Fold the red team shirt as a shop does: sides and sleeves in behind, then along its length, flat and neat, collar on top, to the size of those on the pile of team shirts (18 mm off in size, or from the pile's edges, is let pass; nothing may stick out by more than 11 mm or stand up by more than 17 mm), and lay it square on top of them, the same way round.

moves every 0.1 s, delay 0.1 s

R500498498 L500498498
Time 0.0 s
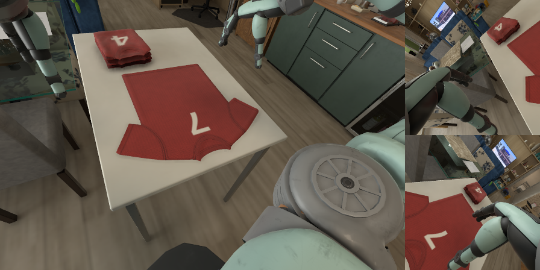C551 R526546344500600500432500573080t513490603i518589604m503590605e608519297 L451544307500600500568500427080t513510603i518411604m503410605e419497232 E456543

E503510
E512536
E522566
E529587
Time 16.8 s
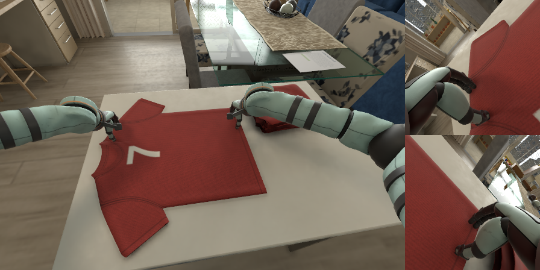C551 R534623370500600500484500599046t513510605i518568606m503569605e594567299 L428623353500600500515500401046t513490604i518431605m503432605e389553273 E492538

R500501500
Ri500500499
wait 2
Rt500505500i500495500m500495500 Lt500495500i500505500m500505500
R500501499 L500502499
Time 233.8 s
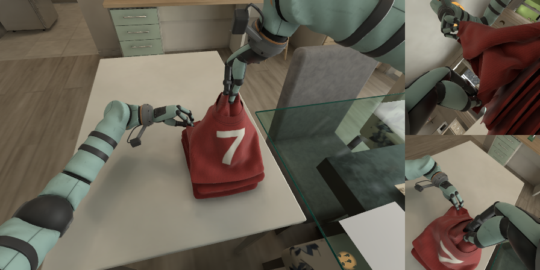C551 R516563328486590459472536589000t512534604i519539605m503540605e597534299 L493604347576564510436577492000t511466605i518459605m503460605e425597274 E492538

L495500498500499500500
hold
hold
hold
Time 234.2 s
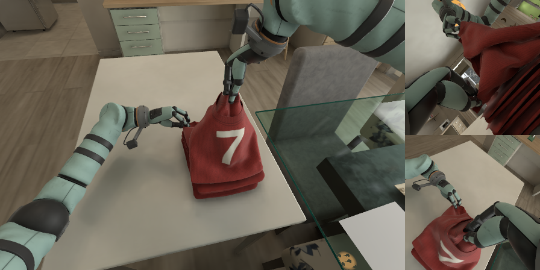C551 R516563328486590459472536589000t512534604i519539605m503540605e597534299 L491605347576564511436577491000t511466605i518459605m503460605e424598272 E492538

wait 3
R500498497
R501497496501500500500
R501496495
R501496494501501499500
R501495494501501499500
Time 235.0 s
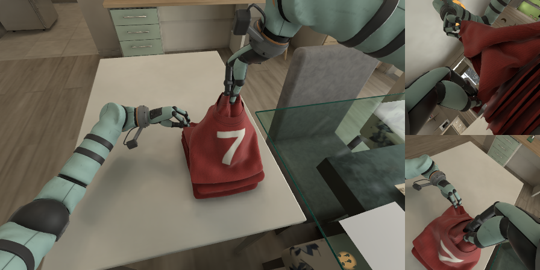C551 R517562327486590460471535589000t512534604i519539605m503540605e597534298 L491605347576564511436577491000t511466605i518459605m503460605e424598273 E492538

R501495494502500499500
R501496494
R501496494
R501495494501500500500
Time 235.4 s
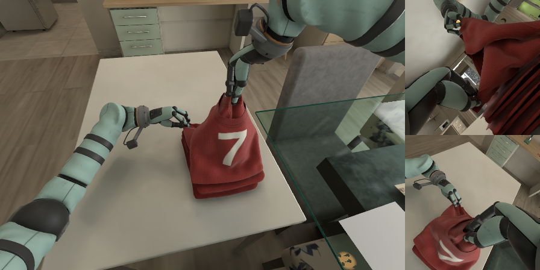C551 R517561325487591462472534590000t512534604i519539605m503540605e599532297 L491605347576564511436577491000t511466605i518459605m503460605e424598273 E492538

R501495494
R501496494501501499500
R501496494502501499500
R501495494
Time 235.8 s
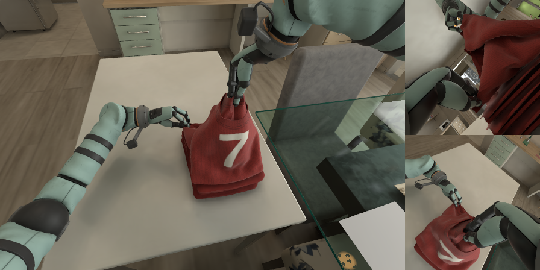C551 R518560323487592463473533591000t512534604i519539605m503540605e599531297 L491605347576564511436577491000t511466605i518459605m503460605e424598273 E492538

R501495494501500499500
R501496494501500499500
R501496495
R500497496501500500500
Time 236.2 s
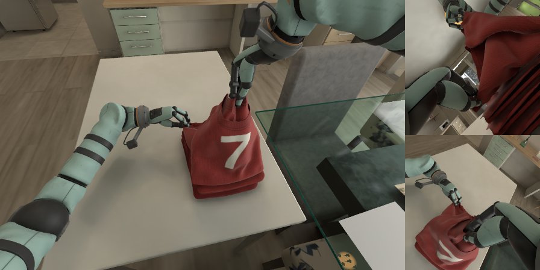C551 R518559321487593465474531591000t512534604i519539605m503540605e600529296 L491605347576564511436577491000t511466605i518459605m503460605e424598273 E492538

hold
hold
R500498499
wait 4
R500498498
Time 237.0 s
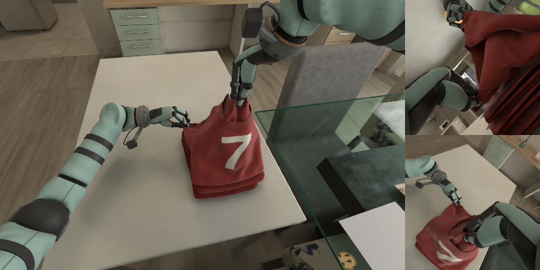C551 R519558320487593466474530592000t512534604i519539605m503540605e601529295 L491605347576564511436577491000t511466605i518459605m503460605e424598273 E492538

R500497497501500500500
R501497495
R502496494502501500500
R502496494
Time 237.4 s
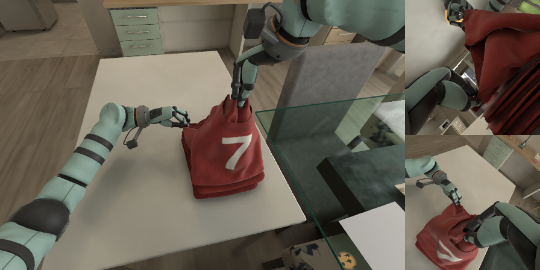C551 R519558319487594467474528592000t512534604i519539605m503540605e602529294 L491605347576564511436577491000t511466605i518459605m503460605e424598273 E492538

R502496494502500500500
R502496494502500501500
R502496494
R502496494502501500500
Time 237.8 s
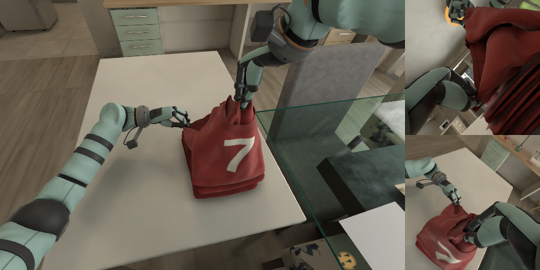C551 R520557317486594470474526593000t512534604i519539605m503540605e603528293 L491605347576564511436577491000t511466605i518459605m503460605e424598273 E492538

R502496494
R502496493502500500500
R502496494
R502496494502500500500
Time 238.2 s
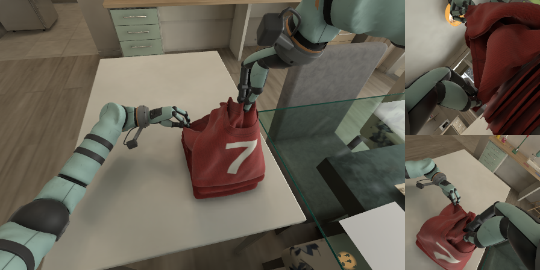C551 R521556315486595472475523594000t512534604i519539605m503540605e605527291 L491605347576564511436577491000t511466605i518459605m503460605e424598273 E492538

R502496494
R501496495501501501500
R501496496501501501500
R501497497501500500500
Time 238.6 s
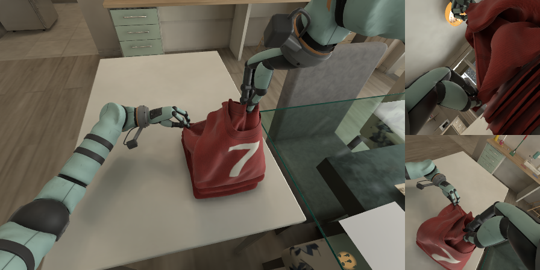C551 R522555313484595475475521595000t512534604i519539605m503540605e606526290 L491605347576564511436577491000t511466605i518459605m503460605e424598273 E492538

R500498498
hold
hold
Li495528481
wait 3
L499498499t507461475i495527483m502513492
L499498500t506466481i496522487m502511493
L498499501t504473487i497518491m501508495
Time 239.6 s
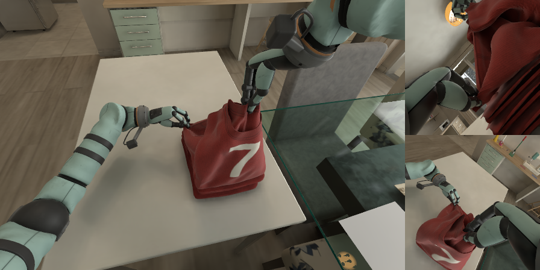C551 R522555313485596475475521595000t512534604i519539605m503540605e607526290 L490605347576564511436577491000t511466605i518459605m503460605e424598273 E492538

L498499501t503480492i498513494m501506497
L498499501t502485495i498510496m501505498
L497499501t502487496i499509496m499504498
L497500502t502489496i500508497
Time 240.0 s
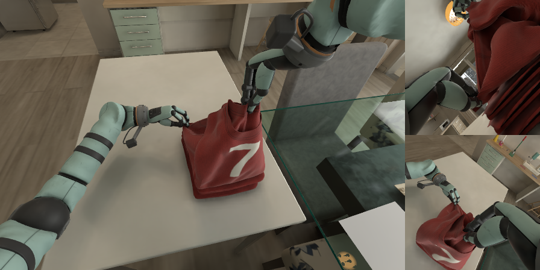C551 R522555313485596475475521595000t512534604i519539605m503540605e607526290 L490605348576564511436577491000t511467605i517459605m504459606e424598273 E492538

L497500502t502490497i499507497m500503498
L497499502t501491497i498505498m500503499
L497500502
L498500501t502492498
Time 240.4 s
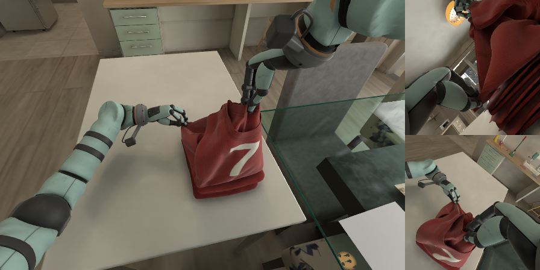C551 R522555313485596475475521595000t512534604i519539605m503540605e607526290 L488606350576564511436577491000t511468605i518459605m503459606e425596275 E492538

L498499501t502492498
L498499501i499504499
hold
L499498499t502492498
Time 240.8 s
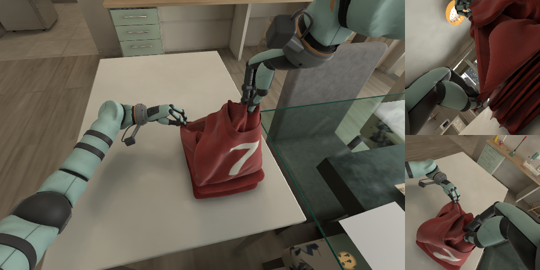C551 R522555313485596475475521595000t512534604i519539605m503540605e607526290 L488606351576564511436577491000t511468605i518459605m503459606e425596275 E492538

hold
Li500505498
Lt502493498
hold
Lt501493498
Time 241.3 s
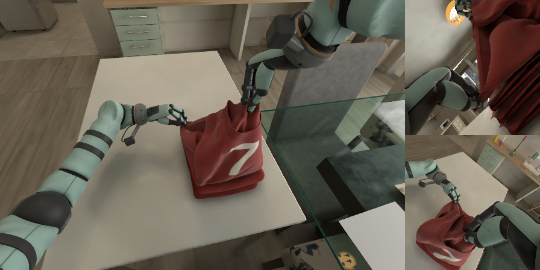C551 R522555313485596475475521595000t512534604i519539605m503540605e607526290 L488606351576564511436577491000t512468605i519458605m503459606e425596275 E492538

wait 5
R500498497
hold
R501498496
R501498494499500500500
R501499493
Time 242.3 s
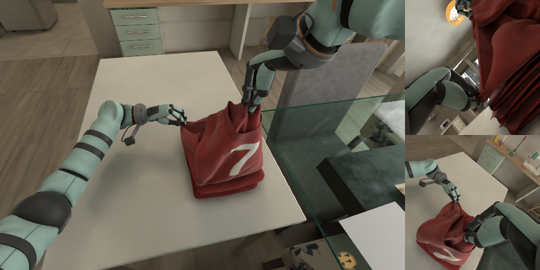C551 R523555312485596475475521595000t512534604i519539605m503540605e607526289 L488606351576564511436577491000t512468605i519458605m503459606e425596275 E492538

R501499494499500499500
R501498494
R501498493499499500500
R502498493499499500500
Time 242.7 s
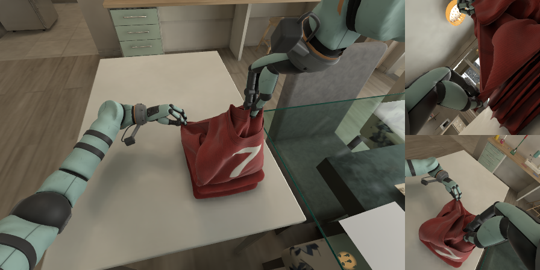C551 R523555310485595474475522594000t512534604i519539605m503540605e608525288 L488606351576564511436577491000t512468605i519458605m503459606e425596275 E492538

R502498494499500499500
R501498494499500499500
R501498493499500500500
R502498493499500500500
